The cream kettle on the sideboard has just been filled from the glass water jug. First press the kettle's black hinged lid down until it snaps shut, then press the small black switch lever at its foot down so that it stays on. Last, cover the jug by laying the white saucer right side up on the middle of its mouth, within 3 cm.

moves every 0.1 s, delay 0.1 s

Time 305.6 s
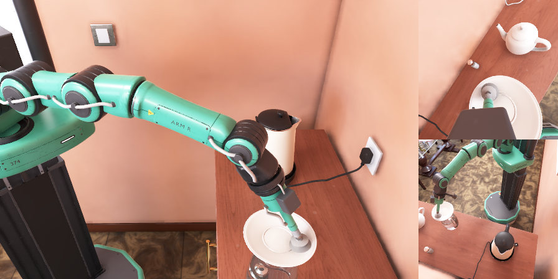C537 R549648352548586482426528439000e443580392

hold
hold
hold
hold
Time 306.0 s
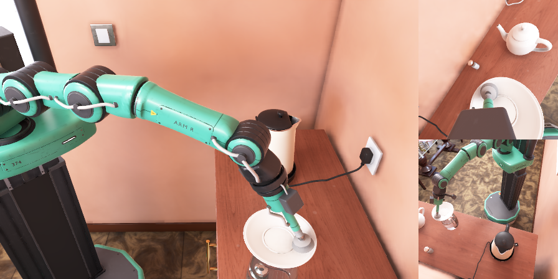C537 R550648352547586482426528439040e443579392

R496498500
R495495501
R492490502
R488485504
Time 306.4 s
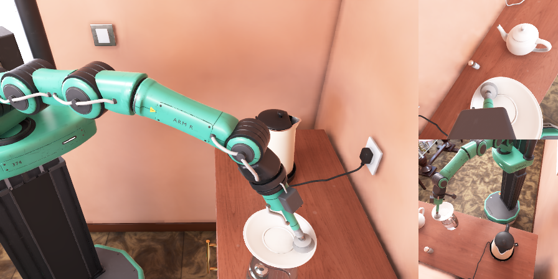C537 R549647352548586482426528439040e443577393

R481479506500500499500
R473474509499500497500
R467471511499500495500
R464472513498500495500
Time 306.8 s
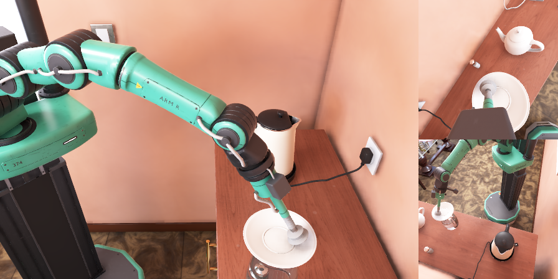C537 R542639355550585481426529439040e436559395

R465473512498500496500
R469476512499500496500
R474480509499500497500
R480485506
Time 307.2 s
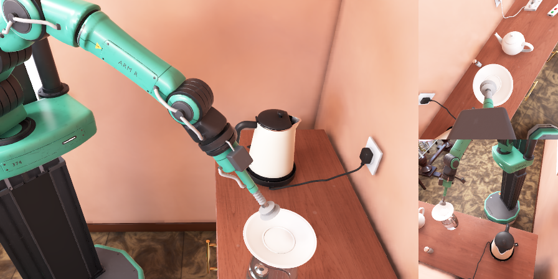C537 R528628360556580479429533438040e422540401

R488490504500500499500
R494496501
hold
hold
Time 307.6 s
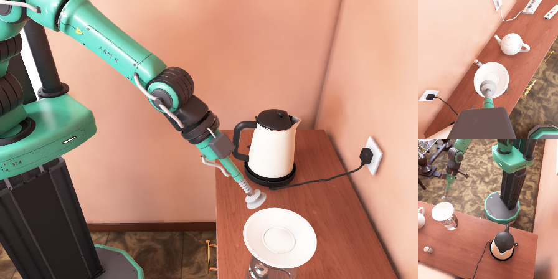C537 R523624362558578478430534438040e416534403

R499499500
hold
hold
hold
